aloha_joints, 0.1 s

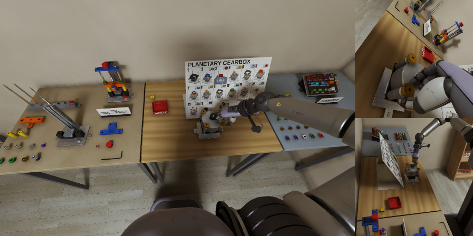R joints 133 70 23 107 134 38 116, 438 -233 124, 0 0 -100, 40 91 0, 16, tips 13 19 104, 12 60 105, 5 36 62, -9 34 55. Torso joints 809. Base. Camera 121 -7 669, 55 -4 -83, -7 -100 0
[2.325, 1.219, 0.403, 1.867, 2.343, 0.665, 2.022, 0.20, 0.013, 0.019, 0.104, 0.012, 0.060, 0.105, 0.005, 0.036, 0.062, -0.009, 0.034, 0.055, 0.809, 0.000, 0.000, 0.000]

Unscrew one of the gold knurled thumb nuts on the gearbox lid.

[2.324, 1.218, 0.404, 1.866, 2.344, 0.666, 2.021, 0.11, 0.013, 0.022, 0.104, 0.013, 0.052, 0.105, 0.005, 0.036, 0.063, -0.009, 0.034, 0.055, 0.809, 0.000, 0.000, 0.000]
